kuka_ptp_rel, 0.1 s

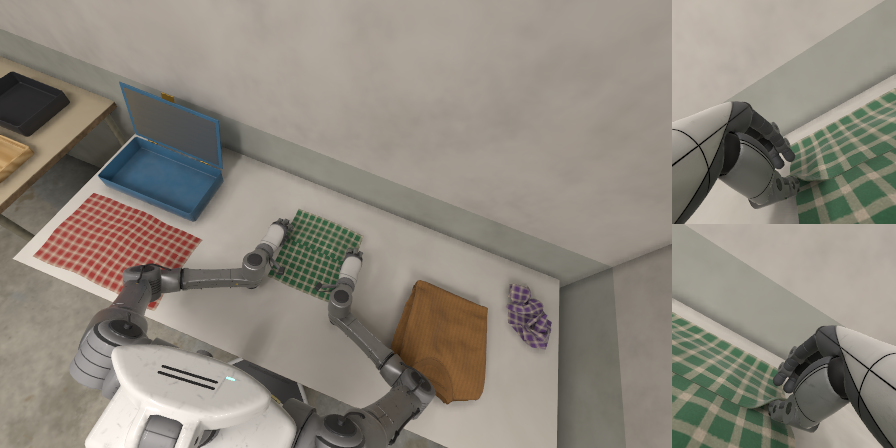R joints 29 40 -68 100 -35 -59 103, 654 -135 833, 57 9 -82, 82 -6 57, 18, tips 16 33 134, 25 68 135, 7 68 135, -11 68 131. L joints 25 35 -62 99 -36 -58 97, 655 123 833, 57 -9 -82, -82 -6 -57, 19, tips 16 -33 134, 25 -68 135, 7 -68 135, -11 -69 131. Torso joints 756. Base. Camera 142 -114 1982, 48 6 -87, 36 -92 14

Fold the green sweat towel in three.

R: PTP_REL {A1 0.16, A2 0.47, A3 -0.12, A4 1.92, A5 2.29, A6 -1.40, A7 -1.87}
R: GRIP(23.2)
R: SET_thumb({thumb_x 0.8, thumb_y -1.4, thumb_z 0.0})
R: SET_index({index_x 0.0, index_y 1.4, index_z 0.0})
R: SET_middle({middle_x 0.0, middle_y 1.5, middle_z 0.0})
R: SET_ring({ring_x 0.0, ring_y 1.5, ring_z 0.0})
L: PTP_REL {A1 0.00, A2 0.47, A3 -0.05, A4 2.09, A5 2.17, A6 -1.52, A7 -1.81}
L: GRIP(23.3)
L: SET_index({index_x 0.0, index_y -1.3, index_z 0.0})
